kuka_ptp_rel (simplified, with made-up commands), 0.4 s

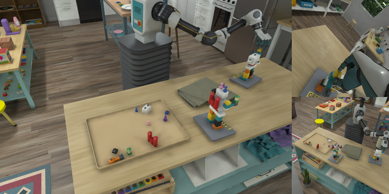R joints 52 36 63 -10 -99 56, 502 -626 239, -1 -1 -100, 8 -100 1, 10, tips 16 28 124, 15 61 126, 7 45 63, -10 43 56, -22 42 51. Torso joints 349. Base. Camera -842 -1282 833, 42 66 -62, 84 -54 -1

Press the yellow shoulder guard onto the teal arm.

PTP_REL {A1 -1.17, A2 -0.01, A3 0.01, A4 0.42, A5 0.82, A6 0.78}
GRIP(0.0)
SET_thumb({thumb_x -1.6, thumb_y -0.1, thumb_z 0.1})
